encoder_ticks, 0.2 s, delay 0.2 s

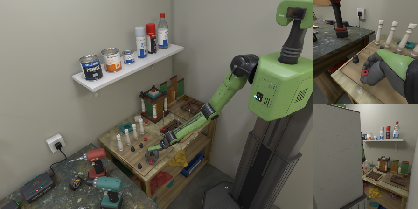R joints 8 17 51 -17 67, 525 -350 28, 39 29 -87, 60 -80 0, 19, tips 16 30 124, 24 63 125, 6 65 125, -10 38 59. Torso joints 882. Base. Camera 804 411 1067, -34 -74 -58, -89 45 -5
2144,2246,2633,1856,2812,19,16,30,124,24,63,125,6,65,125,-10,38,59,882,0,0,2048

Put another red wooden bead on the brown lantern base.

2107,2258,2739,1781,2830,4,16,42,120,23,57,123,6,60,124,-10,39,58,882,0,0,2048
